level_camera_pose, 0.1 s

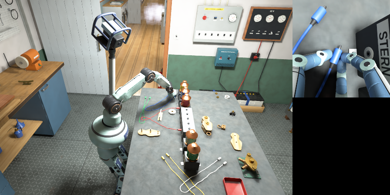R 313 1180 1732, 34 81 48, 84 -5 -53, 12, tips 0 -27 147, 8 3 148, -5 3 146. Base. Camera 1196, 1 57 82, 100 -1 0
R578795683534581548584495447012t500500500i500500500m500500500 B500500500

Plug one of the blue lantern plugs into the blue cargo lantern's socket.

R578797683535581547584495447000t500504500i496499499m501499500
